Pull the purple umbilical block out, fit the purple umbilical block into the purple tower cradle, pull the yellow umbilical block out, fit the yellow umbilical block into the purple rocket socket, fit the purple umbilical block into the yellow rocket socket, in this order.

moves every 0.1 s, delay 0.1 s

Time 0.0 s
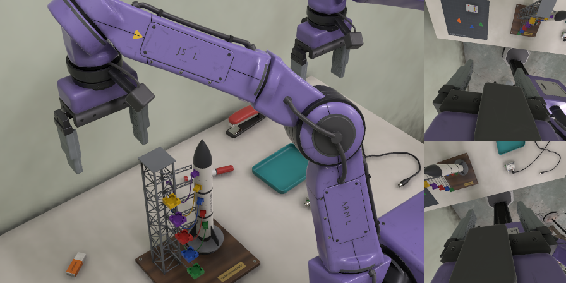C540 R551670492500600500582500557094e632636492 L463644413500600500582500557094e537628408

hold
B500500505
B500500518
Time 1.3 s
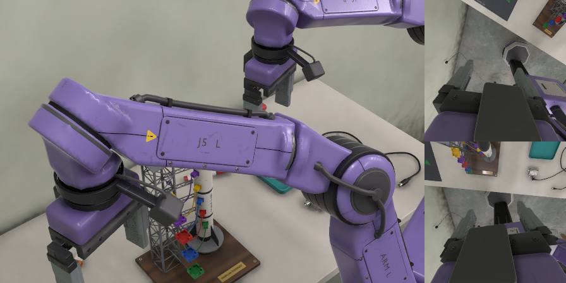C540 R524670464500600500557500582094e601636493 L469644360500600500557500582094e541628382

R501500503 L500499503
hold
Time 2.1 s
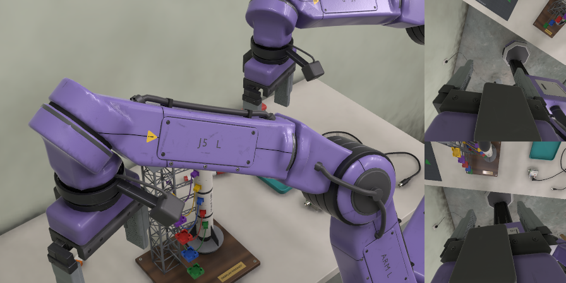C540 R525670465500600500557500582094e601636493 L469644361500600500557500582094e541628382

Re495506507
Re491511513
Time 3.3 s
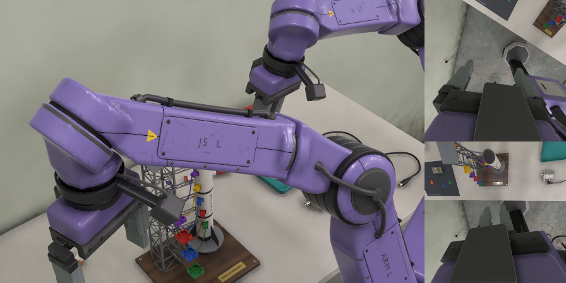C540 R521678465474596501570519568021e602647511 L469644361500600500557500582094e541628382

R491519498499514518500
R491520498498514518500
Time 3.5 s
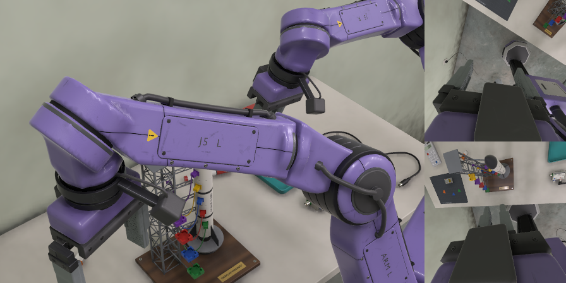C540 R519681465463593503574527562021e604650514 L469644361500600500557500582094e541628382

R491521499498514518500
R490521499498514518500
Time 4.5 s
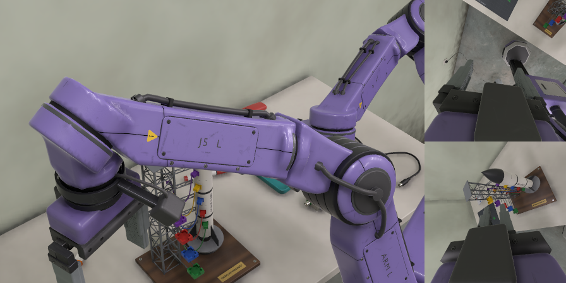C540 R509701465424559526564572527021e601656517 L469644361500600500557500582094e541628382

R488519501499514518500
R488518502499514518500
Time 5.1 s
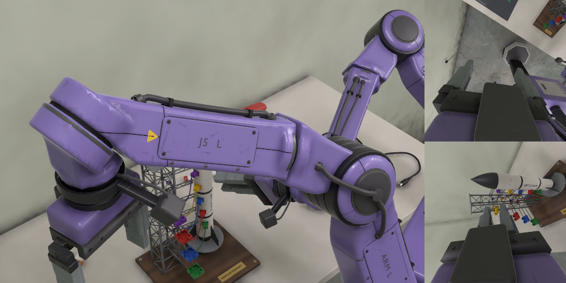C540 R502711467418532547541591510021e586656505 L469644361500600500557500582094e541628382

R487514506499513518500
R487512506499513518500
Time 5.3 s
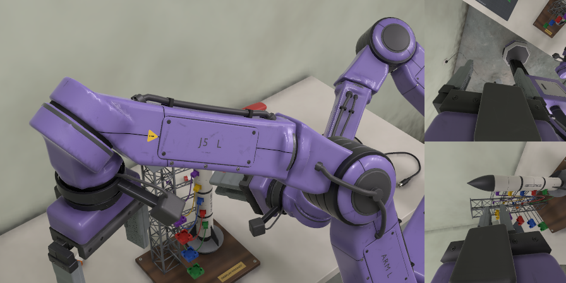C540 R500713468419523554531595506021e581657499 L469644361500600500557500582094e541628382

R487511508499514517500e475513471
R488509508499513516500e477516475
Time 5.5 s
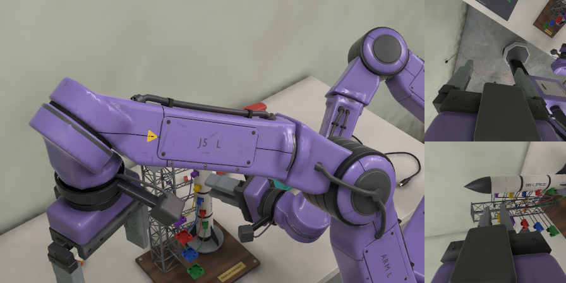C540 R498715469421516559523597504021e579658496 L469644361500600500557500582094e541628382

R489507508499511515500e482515479
R491505507499509513500
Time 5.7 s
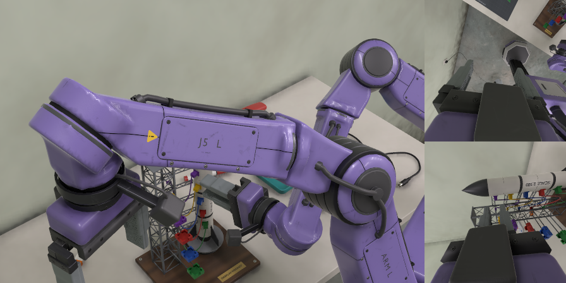C540 R495717471426507567510599501021e573662489 L469644361500600500557500582094e541628382

R494503505499507509500
R496501504499505506500
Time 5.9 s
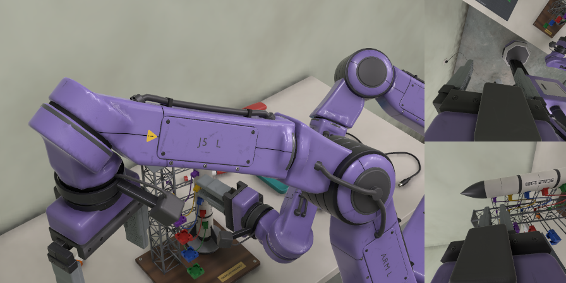C540 R494718472429503570505600500021e571663487 L469644361500600500557500582094e541628382

R498500502500503503500
hold
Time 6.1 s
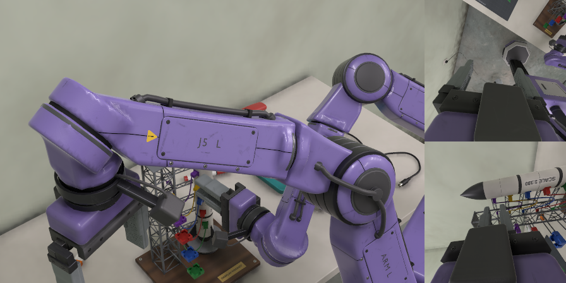C540 R493718472431501572501600500021e570664485 L469644361500600500557500582094e541628382

R500501501
hold
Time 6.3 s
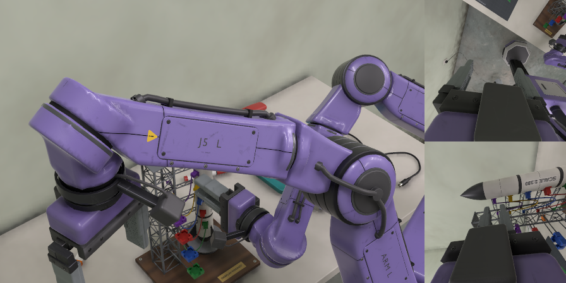C540 R493718472431500573501600500021e570665485 L469644361500600500557500582094e541628382

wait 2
R499500501
R498500502500500501500
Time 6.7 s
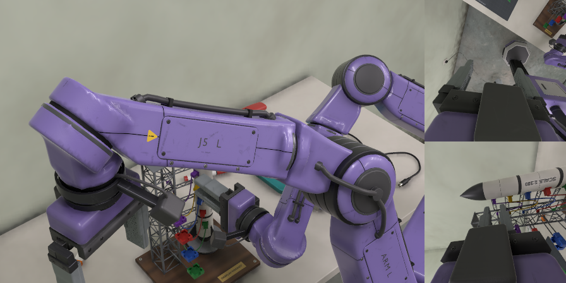C540 R493718472431500572501600500021e570665485 L469644361500600500557500582094e541628382

R496500504
R495500507
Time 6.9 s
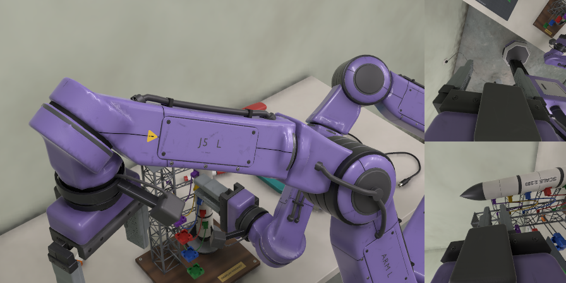C540 R492718473431500573500600500021e570665485 L469644361500600500557500582094e541628382

R494500509
R493500509
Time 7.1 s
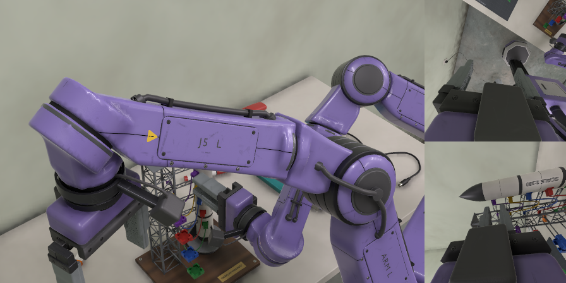C540 R491718474431500573500600500021e570666486 L469644361500600500557500582094e541628382

R494500507
R495499505500501500500
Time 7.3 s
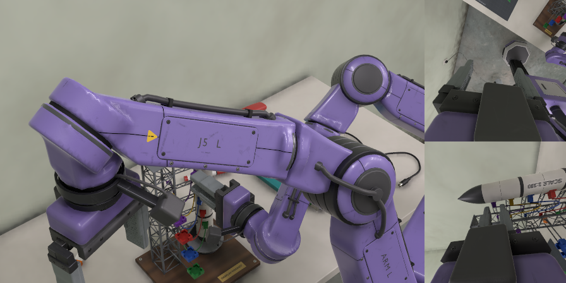C540 R490718476431500573500600500021e570666487 L469644361500600500557500582094e541628382

R497499503
hold
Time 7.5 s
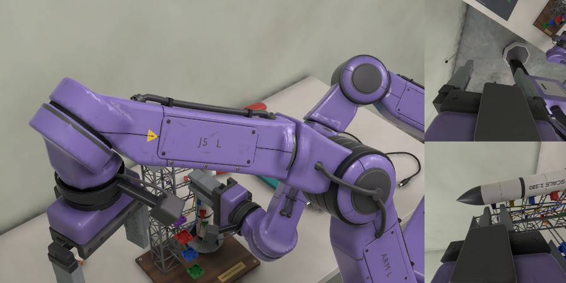C540 R489718477432500573500600500021e570667487 L469644361500600500557500582094e541628382

R500500501
hold
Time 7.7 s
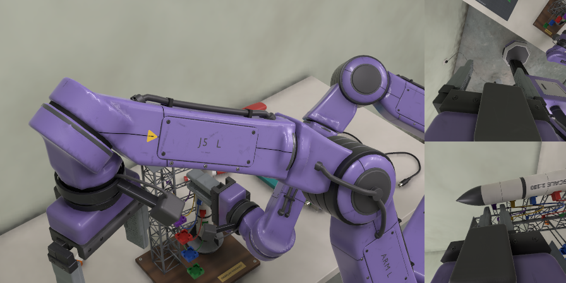C540 R489718477432500573500600500021e570667487 L469644361500600500557500582094e541628382

hold
hold
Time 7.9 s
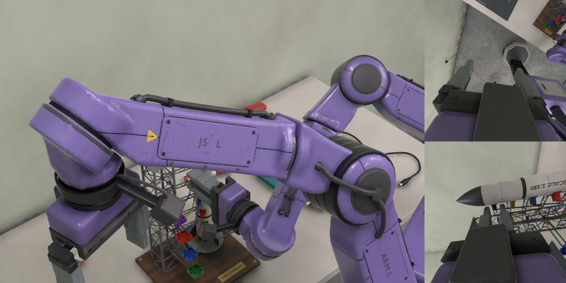C540 R489718477432500573500600500021e570667487 L469644361500600500557500582094e541628382

R500500500500500500478
hold
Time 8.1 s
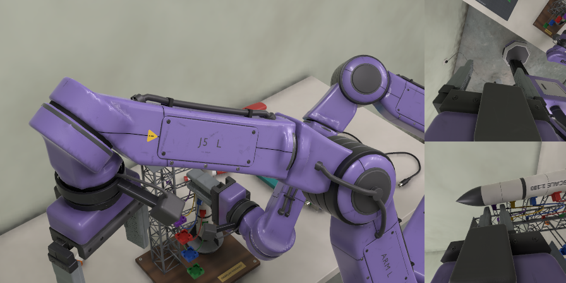C540 R489718477432500573500600500007e570667487 L469644361500600500557500582094e541628382

hold
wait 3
R499500499
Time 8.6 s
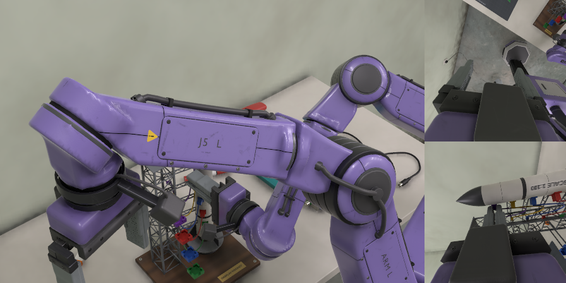C540 R489718477432500573500600500007e570667487 L469644361500600500557500582094e541628382

R498500497
R496500495
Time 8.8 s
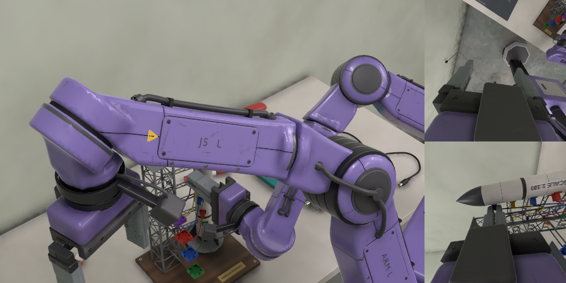C540 R489718477432500573500600500007e570667487 L469644361500600500557500582094e541628382

R494500493
R494500492
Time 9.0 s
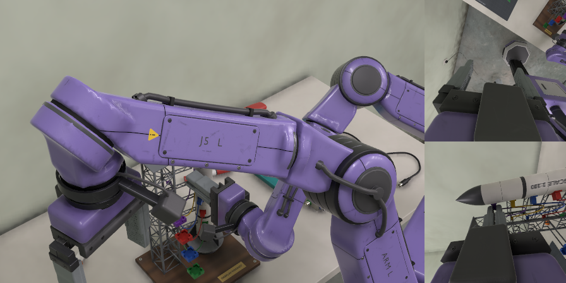C540 R488718476432500573500600500007e569667486 L470644362500600500557500582094e541628382

R496500494
R498500498
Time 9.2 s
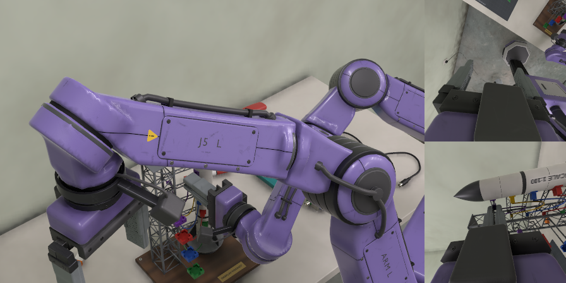C540 R487718475432500573500600500007e568668485 L469644361500600500557500582094e541628382

hold
hold
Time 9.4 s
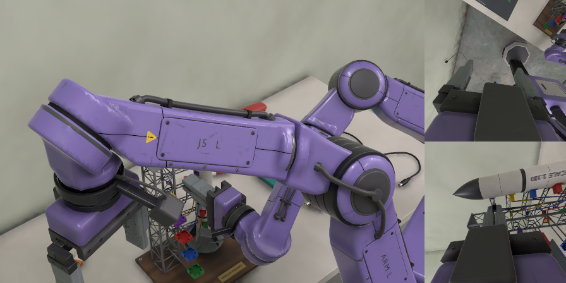C540 R487718475432500573500600500007e568668485 L469644361500600500557500582094e541628382

hold
hold
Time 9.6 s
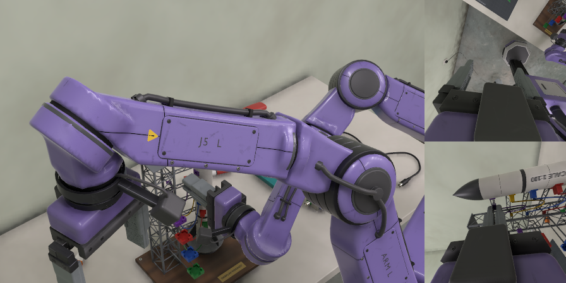C540 R487718475432500573500600500007e568668485 L469644361500600500557500582094e541628382

hold
hold
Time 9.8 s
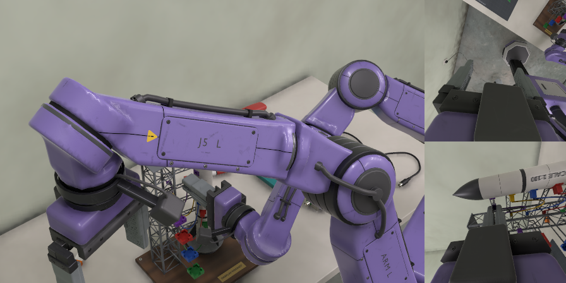C540 R487718475432500573500600500007e568668485 L469644361500600500557500582094e541628382

R502500499500498498500
R504500497500497496500
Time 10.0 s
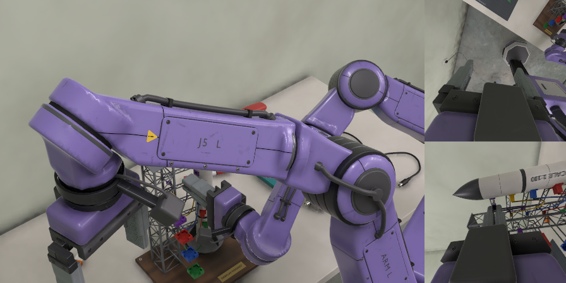C540 R487718475432500573500600500007e568668485 L469644361500600500557500582094e541628382

R507500493499494491500
R510501489499491486500
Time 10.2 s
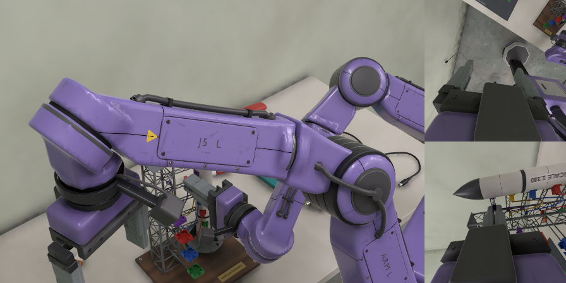C540 R487718474430502571503600500007e569667486 L469644361500600500557500582094e541628382

R512501487499489483500
R513501487500488482500
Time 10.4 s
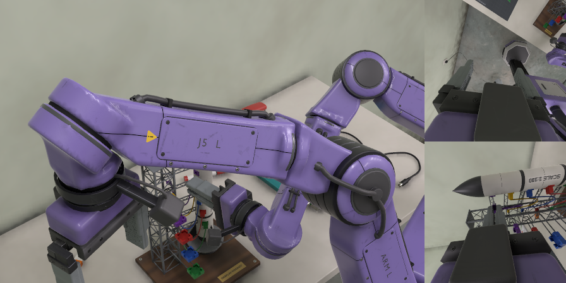C540 R490719471425512565516599500007e572665492 L469644361500600500557500582094e541628382

R511501488500488482500
R509501488500488482500
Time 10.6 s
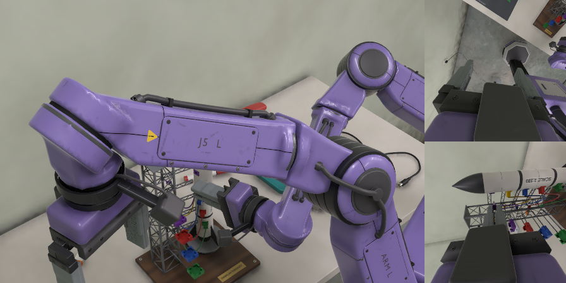C540 R492719469422521559528596502007e575664496 L469644361500600500557500582094e541628382

R505502488499488481500
R502504488499488481500
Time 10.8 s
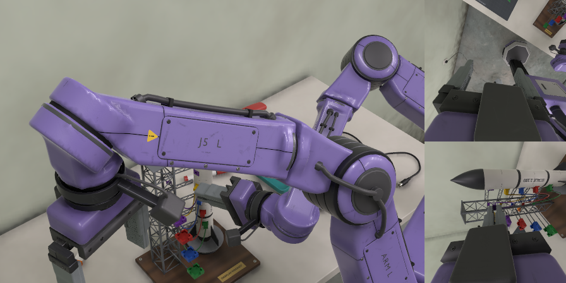C540 R494719466421531553539592504007e577663500 L469644361500600500557500582094e541628382

R499504488499488481500
R497504489499488482500
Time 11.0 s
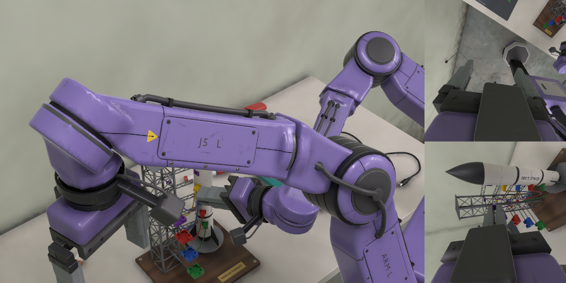C540 R493720464422541547549587507007e579664503 L469644361500600500557500582094e541628382

R496504489499488482500
R496504489499488482500
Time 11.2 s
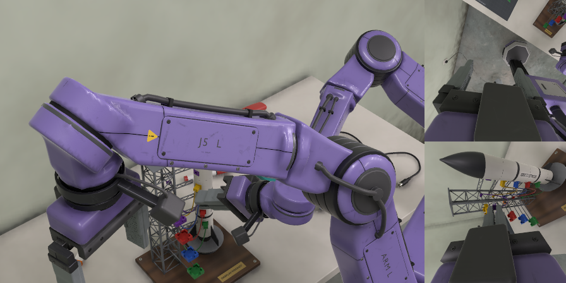C540 R493721462424550541558580511007e580665505 L469644361500600500557500582094e541628382

R497504489499488481500
R497504489499488481500e499508505
